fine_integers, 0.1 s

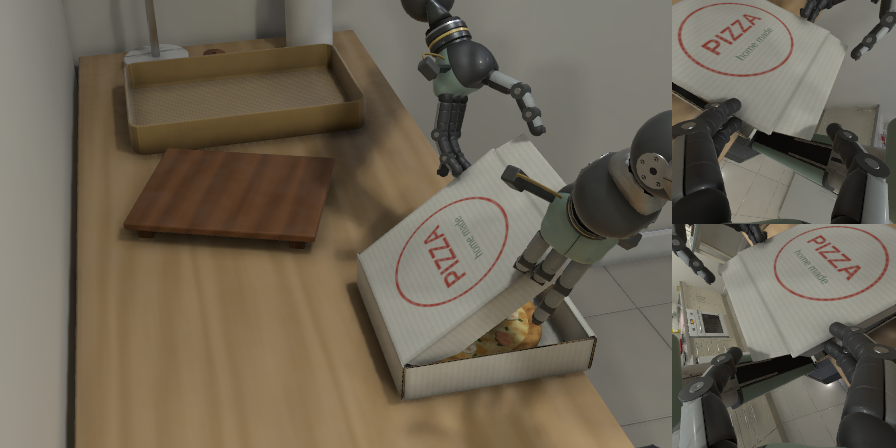R 368 -124 213, -22 71 -67, 65 -40 -64, 96, tips 0 -59 145, 23 59 147, 0 55 147, -23 101 130. L 370 89 215, -23 -71 -67, -66 -40 64, 100, tips 0 60 145, 23 -56 147, 0 -57 147, -23 -102 129. Base. Camera 818 842 791, -19 -81 -56, -97 23 -1
36825,-12377,21307,-21112,-9241,-1206,9649,0,-5927,14533,2303,5856,14663,0,5492,14718,-2303,10140,13031,36957,8930,21472,21084,-9414,1091,9981,0,6019,14505,2303,-5603,14692,0,-5733,14691,-2303,-10247,12932,0,0,0

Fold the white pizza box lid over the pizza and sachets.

35404,-12090,18850,-22014,-10077,-592,9290,0,-5916,14524,2303,5911,14704,0,5173,14800,-2303,10334,12838,35637,8549,19020,21917,-10194,424,8237,0,6056,14493,2303,-5813,14688,0,-4670,14834,-2303,-10241,12938,1,2,-1
